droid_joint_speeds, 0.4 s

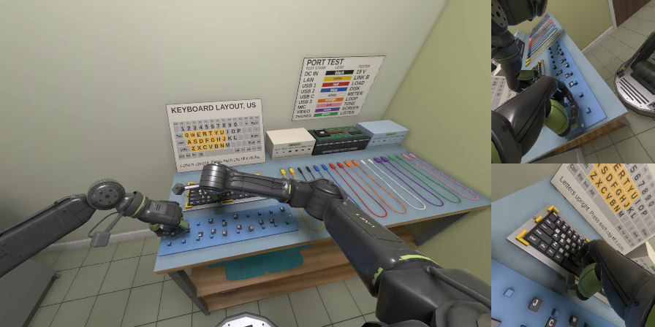R joints 65 13 -74 96 33 -96 69, 504 1 14, -7 -9 -99, 100 0 -7, 15, tips 17 26 107, 17 69 110, 7 44 74, -10 40 66, -21 39 60. L joints 61 55 -68 110 100 -66 -45, 395 149 21, -1 0 -100, 3 100 0, 4, tips 18 -33 107, 19 -59 108, 6 -45 63, -10 -42 56, -21 -41 51. Torso joints 363. Base. Camera 105 -15 516, 75 -16 -64, -20 -98 0

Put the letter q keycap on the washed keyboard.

[-0.11, 0.40, 0.02, 0.81, -0.01, -0.23, 0.29, 0.88, 0.003, 0.001, 0.001, 0.002, -0.006, -0.004, -0.001, 0.000, 0.000, 0.001, 0.000, 0.001, 0.000, 0.001, 0.000, 0.25, -0.82, -0.09, -0.80, -0.13, -0.09, 0.06, 1.00, 0.000, 0.000, 0.000, 0.000, 0.000, 0.000, 0.000, 0.000, 0.000, 0.000, 0.000, 0.000, 0.000, 0.000, 0.000, 0.000, 0.000, 0.000, 0.000]
